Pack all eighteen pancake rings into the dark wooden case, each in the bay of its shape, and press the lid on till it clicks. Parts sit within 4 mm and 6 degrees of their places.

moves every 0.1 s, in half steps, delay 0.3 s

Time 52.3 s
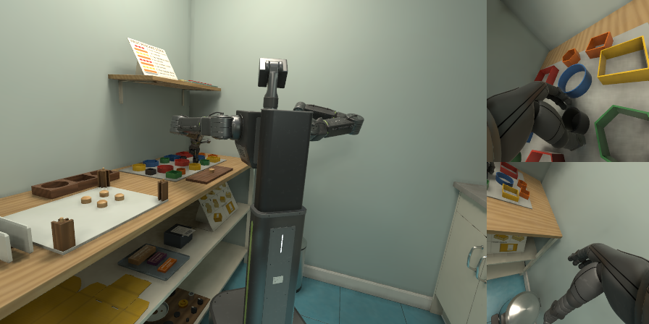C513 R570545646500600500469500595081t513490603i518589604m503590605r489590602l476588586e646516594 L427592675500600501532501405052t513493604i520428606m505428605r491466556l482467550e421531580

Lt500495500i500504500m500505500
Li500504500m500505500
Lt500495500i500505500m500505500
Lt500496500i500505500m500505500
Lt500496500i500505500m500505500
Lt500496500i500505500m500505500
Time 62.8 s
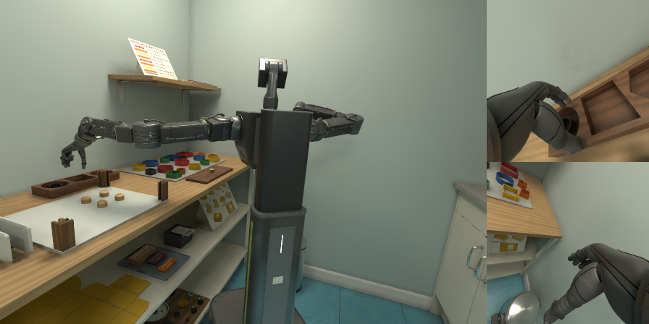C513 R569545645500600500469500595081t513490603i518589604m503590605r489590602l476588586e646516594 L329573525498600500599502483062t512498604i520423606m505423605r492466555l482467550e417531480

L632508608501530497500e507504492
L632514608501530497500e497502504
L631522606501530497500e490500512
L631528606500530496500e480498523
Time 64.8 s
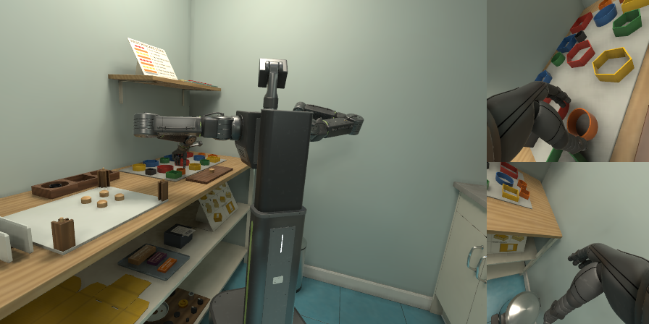C513 R570545645500600500469500595081t513490603i518589604m503590605r489590602l476588586e646516594 L419587601500600501563501422062t512498604i520423606m505423605r492467556l482467550e401527516

hold
L499500498
hold
L497500499
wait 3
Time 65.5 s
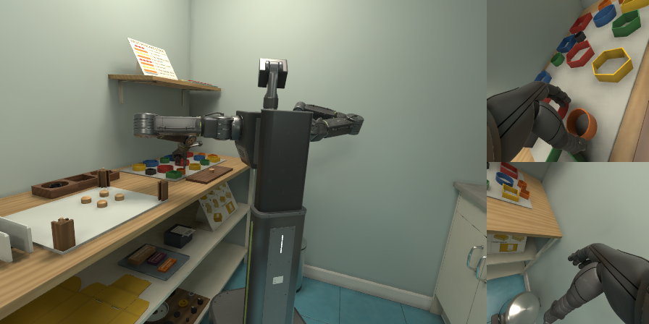C513 R570545645500600500469500595081t513490603i518589604m503590605r489590602l476588586e646516594 L419587602500600501563501422062t512498604i520423606m505423605r492467556l482467550e401527516

L502510499
L504520498
L504528498
L501526497
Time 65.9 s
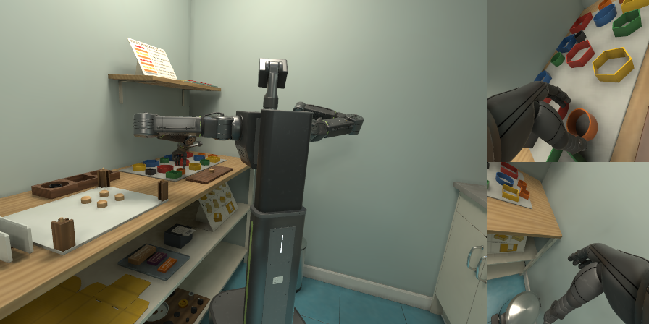C513 R570545646500600500469500595081t513490603i518589604m503590605r489590602l476588586e646516594 L418587602500600501563501422062t512498604i520423606m505423605r492467556l482467550e401527516

hold
L501508497
hold
hold
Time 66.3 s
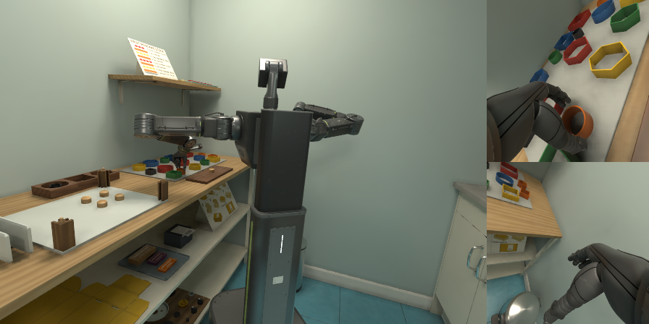C513 R569545646500600500469500595081t513490603i518589604m503590605r489590602l476588586e646516594 L419592602500600501563501422062t512498604i520423606m505423605r492467556l482467550e401528517

hold
Lt500494500i500504500m500505500
hold
Lm500505500
Lt500495500i500504500m500505500
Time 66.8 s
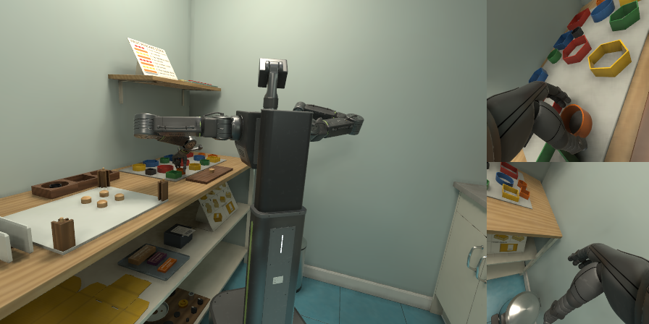C513 R570545646500600500469500595081t513490603i518589604m503590605r489590602l476588586e646516594 L419592602500600501563501422058t512496604i520425606m505425605r492467556l482467550e401528517

Lt500495500i500504500m500505500
Lt500495500m500505500
Lt500500501i500504500m500501500
Lt500501500i500504500
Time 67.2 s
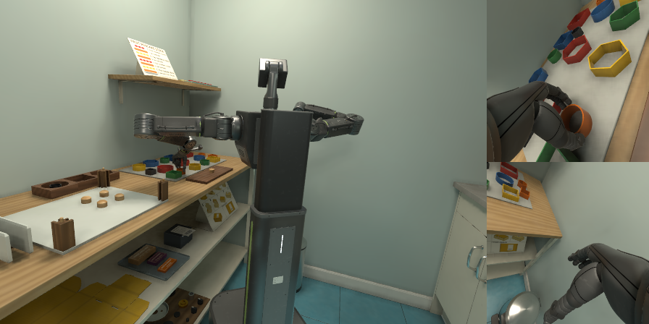C513 R570545646500600500469500595081t513490603i518589604m503590605r489590602l476588586e646516594 L419592602500600501563501422048t512491604i520429606m505430605r492467556l482467550e401528517

Li500505500
Lt500501500i500505500
Lt500495500i500501500m500503500l500500499
Lt501489499i500502499m500505499r500500498l500500498
Lt501483498i499504499m500507498l501500498
Lt501486498r500500497l501500498
L500492500t501486498i499508499m500509498l501499498
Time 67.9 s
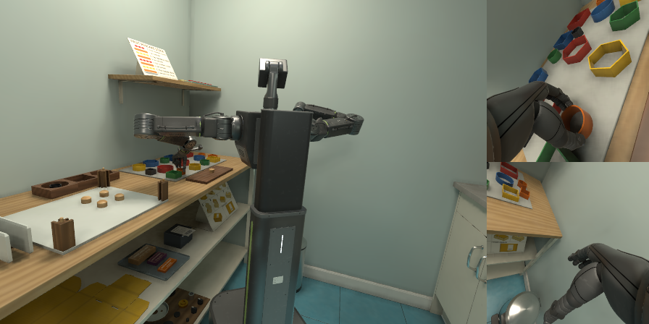C513 R570545646500600500469500595081t513490603i518589604m503590605r489590602l476588586e646516594 L419592602500600501563501422045t513490605i520433605m505432605r492467555l482467549e401528517

L500478500r500500498
L500460500r500500498l500500498
L501444497r500500498l500500498
L492442488500498500500
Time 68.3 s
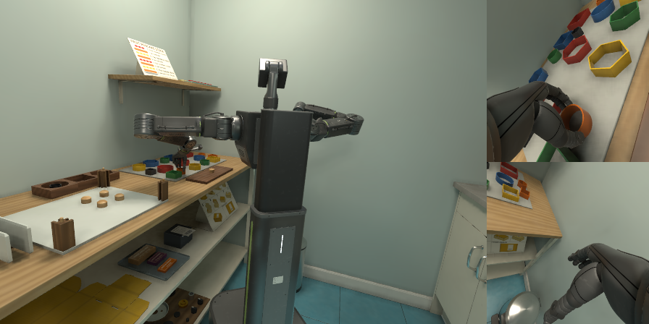C513 R569545646500600500469500595081t513490603i518589604m503590605r489590602l476588586e646516594 L419590602500600501563501422044t513490604i520434605m505433605r492467552l483466547e401528517

L477454476500494500500m500507499r500500498l500500498
L447466453500488500500
L414468427501482502500e529512401
L390468405500476500500r500499498l500499499e541520381
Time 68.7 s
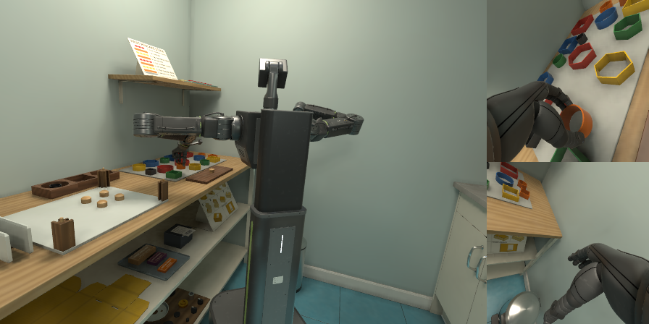C513 R570545646500600500469500595081t513490603i518589604m503590605r489590602l476588586e646516594 L417583601500600501564501423044t513490604i520434605m505433605r492467550l482466545e402526513

L380466394500472500500e549528379
L377466392500470500500
L377466392498470501500
L376466390499470503500t500486498r499499499l500499499
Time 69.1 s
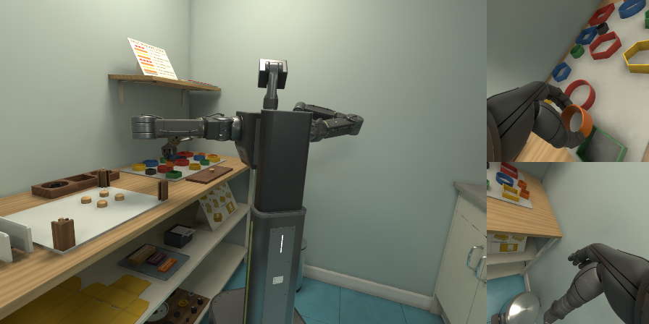C513 R569545645500600500469500595081t513490603i518589604m503590605r489590602l476588586e646516594 L402577587500600501573501431044t513490604i520434605m505433605r492466548l482466544e407529495

L376464390499470503500e545516437
L375464388499470503500e538506450
L374464391498472501500e527490464
L373470389498472501500
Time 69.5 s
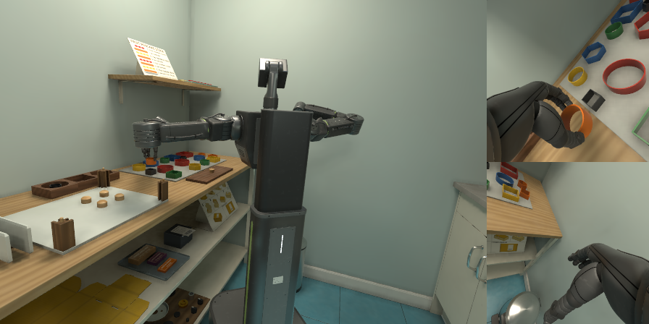C513 R569545646500600500469500595081t513490603i518589604m503590605r489590602l476588586e646516594 L381572570500600501583501444044t512490604i520434605m505433605r492465547l482465543e416532481

L374478391499470503500
L373486389499470503500
L373494389499470503500e496498504
L371496390499470503500e490500512
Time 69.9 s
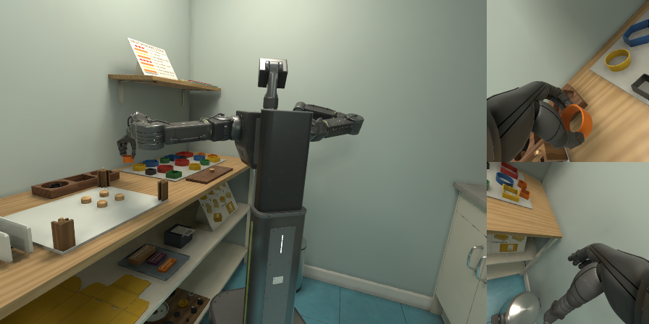C513 R569545645500600500469500595081t513490603i518589604m503590605r489590602l476588586e646516594 L360567551500600501591501458044t512490604i520434605m505433605r491465547l482465543e420531476

L371500390499470503500e480500523
L375510393499470503500e472500534
L379532397499470503500
L386556402499472503500
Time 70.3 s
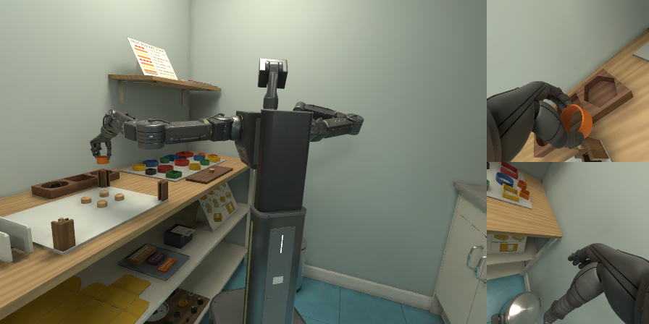C513 R569545645500600500469500595081t513490603i518589604m503590605r489590602l476588586e646516594 L337566531500600501597500476044t512490604i520434605m505433605r491465547l482465543e419530477

R502500499 L392580409497474504500
L406580419497478504500
L428564437497482504500
L453536459
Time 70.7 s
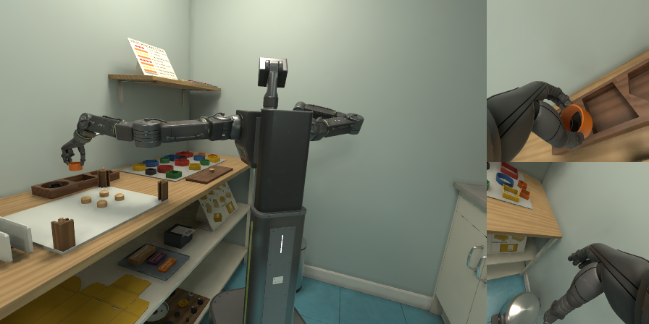C513 R569545645500600500469500595081t513490603i518589604m503590605r489590602l476588586e646516594 L320574517500600501599500490044t512490604i520434605m505433605r491465547l482465543e413530485

hold
L490502494497498504500
L499498498497498504500
hold
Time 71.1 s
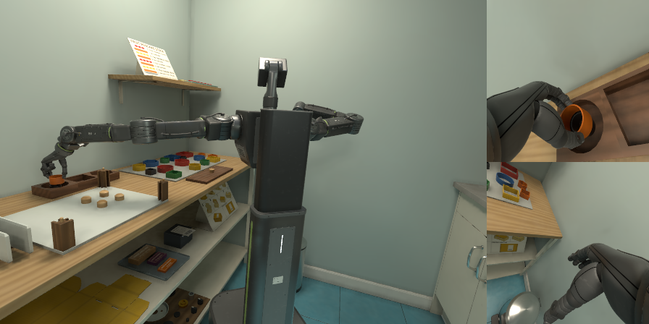C513 R569545645500600500469500595081t513490603i518589604m503590605r489590602l476588586e646515594 L311583508500600501600500497044t512490604i520434605m505433605r491465547l482465543e407530495

hold
hold
hold
L502498499
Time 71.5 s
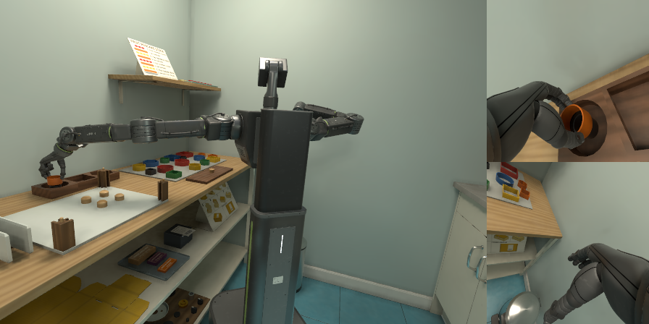C513 R569545645500600500469500595081t513490603i518589604m503590605r489590602l476588586e646515594 L310583508498600500600502498044t512490604i520434605m505433605r491465547l482465543e407530495

L500500500
L500504500
L503508501
L504512498
L504512498
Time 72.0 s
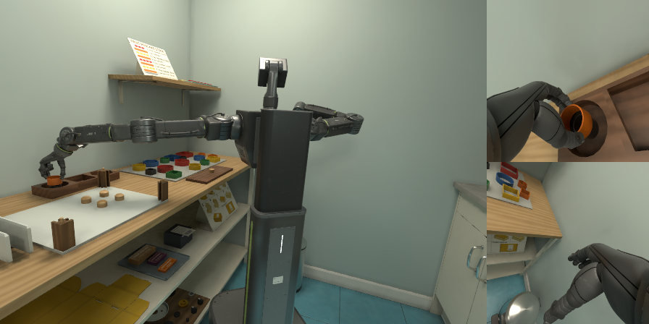C513 R569545645500600500469500595081t513490603i518589604m503590605r489590602l476588586e646515594 L310584508498600500600502498044t512490604i520434605m505433605r491465547l482465543e407530496

L502512499
L502512499
L503514501t502486498m500508498r500499500
L502514499
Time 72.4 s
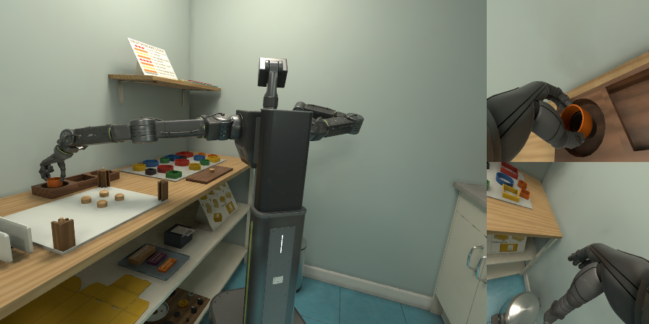C513 R569545645500600500469500595081t513490603i518589604m503590605r489590602l476588586e646515594 L310586508498600500600502498044t512490604i520434605m505433605r491465547l482465543e407530496

L502512499
L502512499
L502512499
L502512499
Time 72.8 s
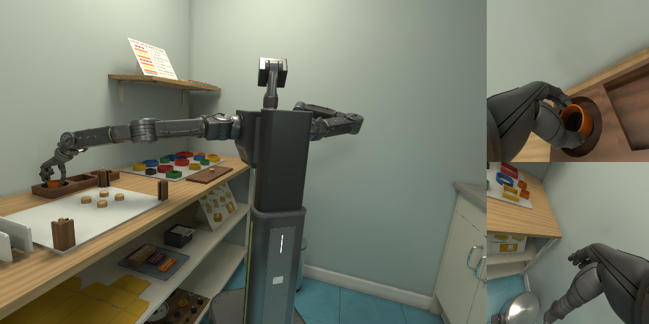C513 R569545645500600500469500595081t513490603i518589604m503590605r489590602l476588586e646515594 L310589508498600500600502498044t513490604i520434605m505433605r491464547l482465543e407531497

L499512498
L499508498
L497504499t500485498
hold
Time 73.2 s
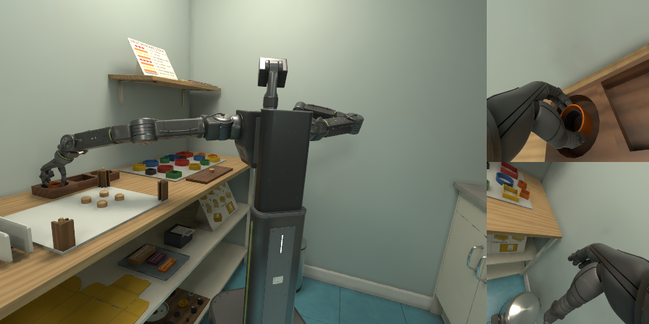C513 R569545645500600500469500595081t513490603i518589604m503590605r489590602l476588586e646515594 L310592508499600500600501498044t513490604i520434605m505433605r491464547l482465543e406531499

hold
hold
hold
hold
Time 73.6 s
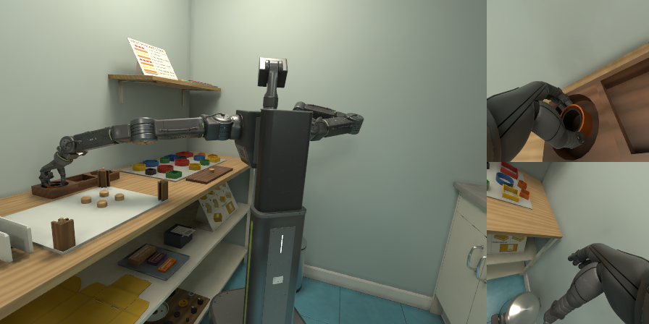C513 R569545645500600500469500595081t513490603i518589604m503590605r489590602l476588586e646515594 L309592508498600500600502498043t513490604i520434605m505433605r491464547l482465543e405531500

L504498498
hold
hold
L504496498
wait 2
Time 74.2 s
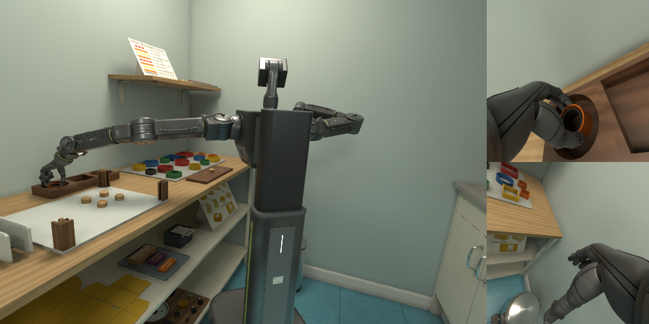C513 R569545645500600500469500595081t513490603i518589604m503590605r489590602l476588586e646515594 L309592508498600500600502498043t513490604i520434605m505433605r491464547l482465543e405531500

hold
Lt499503500i500501500m500501500l501500500
Lt499509500i500501500m500501500
Li500501500m500501500
Lt499507500i500499500
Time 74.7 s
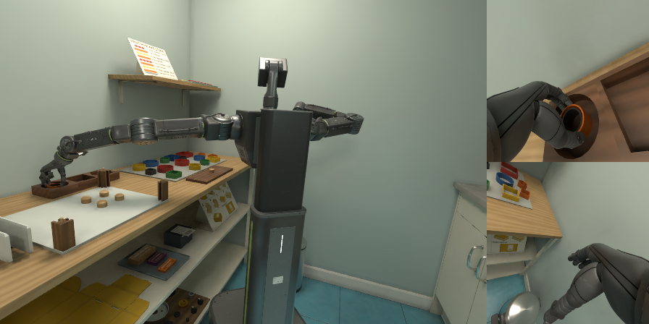C513 R569545645500600500469500595081t513490603i518589604m503590605r489590602l476588586e646515594 L310592508498600500600502498044t513491604i520434605m505433605r491464547l482465543e406531500

Li500499500m500499500
Lt500501500
Lt500499500
Lt500498500
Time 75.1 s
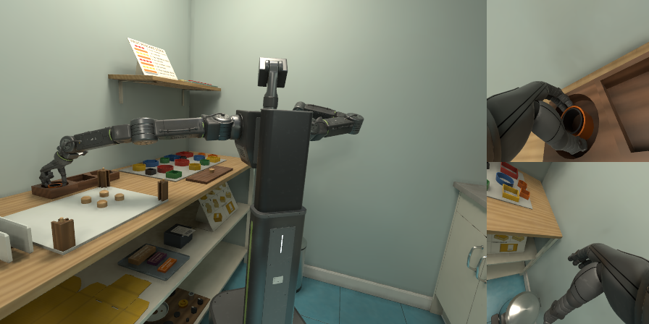C513 R569545645500600500469500595081t513490603i518589604m503590605r489590602l476588586e646515594 L310592508498600500600502498052t512498604i520434605m505433605r491464547l482465543e406531500

Lt500497500
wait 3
L502486499t501498500i500493500m500494500r500502506l500502505
L502472499t501503500i500487500m500488500
L502460499t501506500i500486500m500487500
L505458502m500491500
L513466521500504500500r500500502l500500501
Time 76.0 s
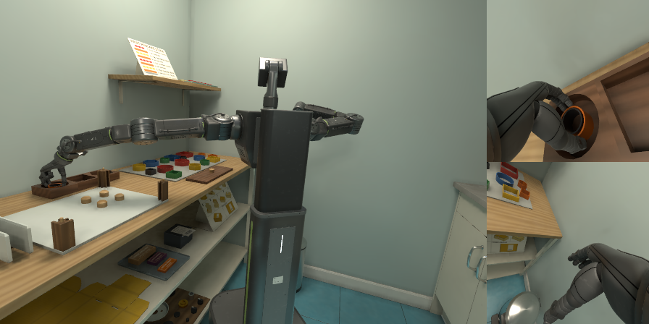C513 R569545645500600500469500595081t513490603i518589604m503590605r489590602l476588586e646515594 L309591508498600500600502498053t512496604i520431605m505430605r492466550l482466545e406531499

L525474546500506500500l500500501
L542482589500512500500r500500502l500500501e515506468
L559484623500516500500l500500501e513506471
L569486647500520500500l500500501
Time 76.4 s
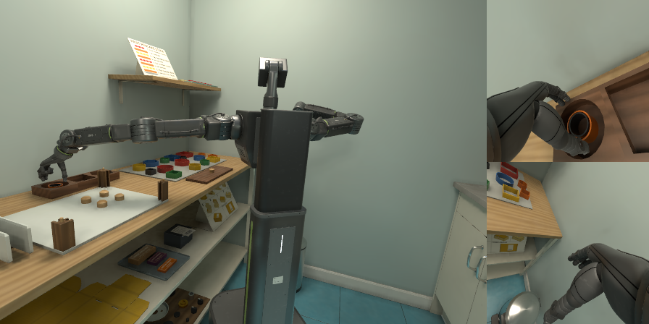C513 R569545645500600500469500595081t513490603i518589604m503590605r489590602l476588586e646515594 L310585510499600500600501497071t513503604i520419605m505419605r492466554l482467548e407530496

L574488657502520499500
L576492661502522499500
L576494661502522499500
L576496661502522499500
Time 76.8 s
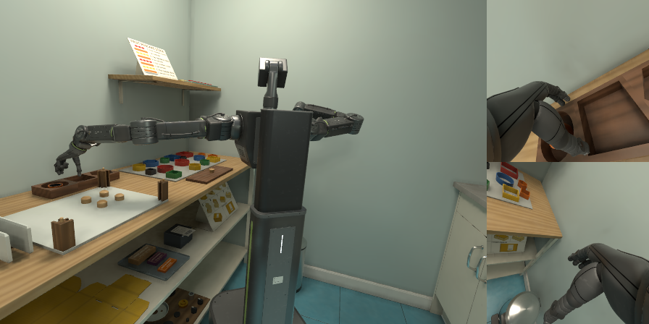C513 R569545645500600500469500595081t513490603i518589604m503590605r489590602l476588586e646516594 L319583529498600499599502489071t513503604i520419605m505419605r492466555l482467549e409530492

L575496659502522499500
L576498661501522497500
L577498658501520497500
L577498658502520499500
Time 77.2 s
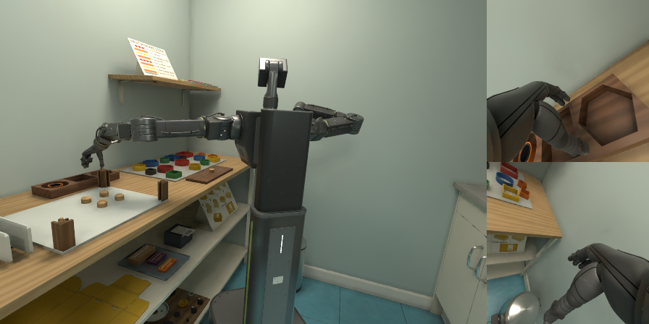C513 R569545645500600500469500595081t513490603i518589604m503590605r489590602l476588586e646516594 L332582559498600500597502475071t513503604i520419605m505419605r492466555l482467549e406528498

L576500657502520499500
L575500659502522499500
L575502659500522500500
L575502659500522500500
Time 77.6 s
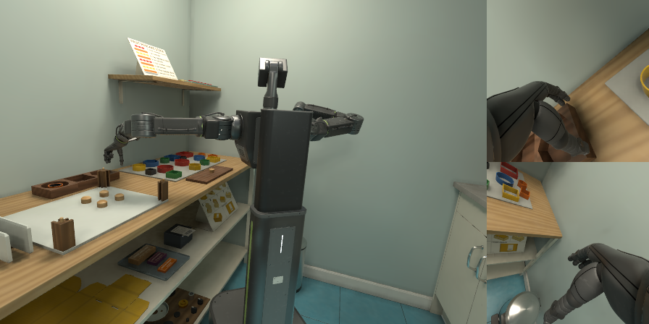C513 R569545646500600500469500595081t513490603i518589604m503590605r489590602l476588586e646516594 L342582582498600500594501466071t513503604i520419605m505419605r492466555l482467549e402526511

L574504657500522500500
Re500502500 L574504657502522499500e512492631
L574506657502520499500
L574504657503520501500
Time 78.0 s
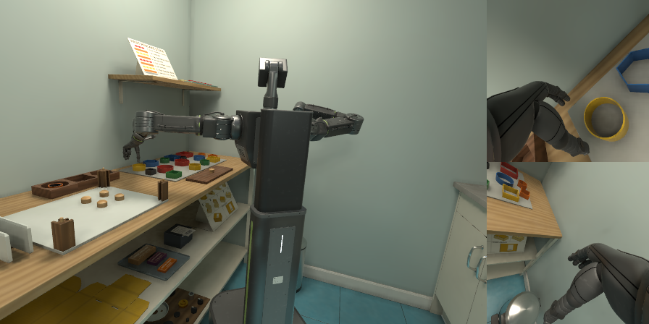C513 R569545646500600500469500595081t513490603i518589604m503590605r489590602l476588586e646516594 L355583612499600500588501453071t513503604i520419605m505419605r492466555l482467549e400524530

L574506657501520502500
L574508657501522502500
L572512652503520501500
L560512624503516501500
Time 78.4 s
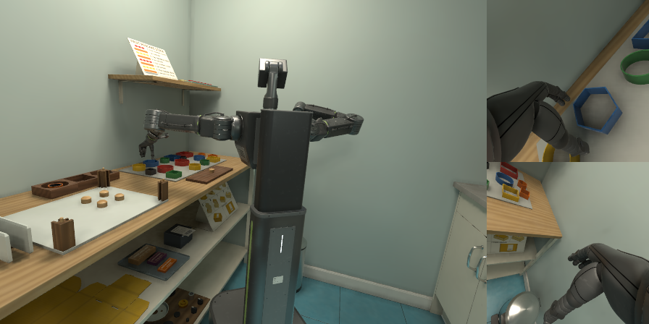C513 R569545646500600500469500595081t513490603i518589604m503590605r489590602l476588586e646516594 L366584635500600500583500444071t513503604i520419605m505419605r492466555l482467549e405524553

L544512588503512501500
L523508547
L509504518
hold
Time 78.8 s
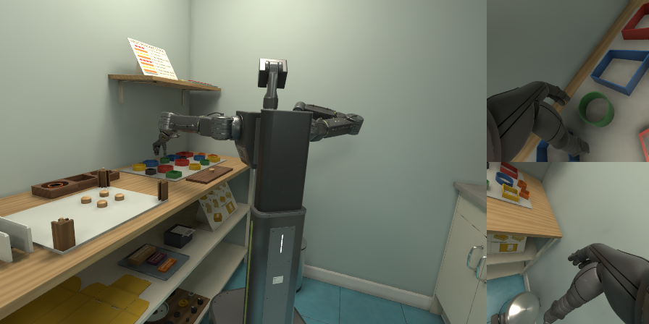C513 R570545646500600500469500595081t513490603i518589604m503590605r489590602l476588586e646516594 L377586660500600500577500436071t513503604i520419605m505419605r492466555l482467549e416528574

hold
hold
hold
hold
